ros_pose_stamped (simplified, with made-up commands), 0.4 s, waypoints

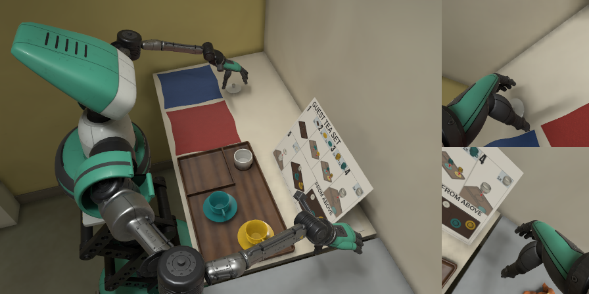R 579 -412 171, 1 1 -100, 100 0 1, 90, tips 15 -6 124, 21 99 126, 4 99 125, -13 99 122, -28 100 105. L 548 490 78, 2 -2 -100, -100 -6 -1, 93, tips 15 7 125, 21 -101 125, 3 -101 125, -13 -101 122, -28 -101 104. Base. Camera 193 -795 1142, 13 65 -75, 96 -26 -5
right_pose: {position: {x: 0.5794, y: -0.4120, z: 0.1706}, orientation: {x: 0.708, y: 0.706, z: 0.007, w: 0.003}}
right_gripper: {position: 0.0903}
right_thumb: {thumb_x: 0.0146, thumb_y: -0.0059, thumb_z: 0.1244}
right_index: {index_x: 0.0211, index_y: 0.0995, index_z: 0.1258}
right_middle: {middle_x: 0.0039, middle_y: 0.0993, middle_z: 0.1253}
right_ring: {ring_x: -0.0129, ring_y: 0.0995, ring_z: 0.1219}
right_little: {little_x: -0.0280, little_y: 0.0997, little_z: 0.1048}
left_pose: {position: {x: 0.5483, y: 0.4901, z: 0.0777}, orientation: {x: 0.728, y: -0.686, z: 0.012, w: 0.002}}
left_gripper: {position: 0.0928}
left_thumb: {thumb_x: 0.0147, thumb_y: 0.0069, thumb_z: 0.1246}
left_index: {index_x: 0.0214, index_y: -0.1009, index_z: 0.1254}
left_middle: {middle_x: 0.0035, middle_y: -0.1010, middle_z: 0.1254}
left_ring: {ring_x: -0.0126, ring_y: -0.1011, ring_z: 0.1218}
left_little: {little_x: -0.0278, little_y: -0.1007, little_z: 0.1043}
base: {forward: 0.0000, left: 0.0000, turn_left: 0.000}

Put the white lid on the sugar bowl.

right_pose: {position: {x: 0.5798, y: -0.4119, z: 0.1710}, orientation: {x: 0.708, y: 0.706, z: 0.005, w: 0.002}}
right_gripper: {position: 0.0904}
right_thumb: {thumb_x: 0.0147, thumb_y: -0.0059, thumb_z: 0.1244}
right_index: {index_x: 0.0211, index_y: 0.1001, index_z: 0.1258}
right_middle: {middle_x: 0.0038, middle_y: 0.0995, middle_z: 0.1253}
right_ring: {ring_x: -0.0128, ring_y: 0.0993, ring_z: 0.1217}
right_little: {little_x: -0.0279, little_y: 0.1000, little_z: 0.1051}
left_pose: {position: {x: 0.5594, y: 0.5389, z: 0.0777}, orientation: {x: 0.767, y: -0.642, z: -0.001, w: 0.001}}
left_gripper: {position: 0.0927}
left_thumb: {thumb_x: 0.0148, thumb_y: 0.0068, thumb_z: 0.1246}
left_index: {index_x: 0.0214, index_y: -0.1009, index_z: 0.1255}
left_middle: {middle_x: 0.0035, middle_y: -0.1011, middle_z: 0.1254}
left_ring: {ring_x: -0.0126, ring_y: -0.1012, ring_z: 0.1218}
left_little: {little_x: -0.0277, little_y: -0.1015, little_z: 0.1039}
base: {forward: 0.0000, left: 0.0003, turn_left: 0.000}
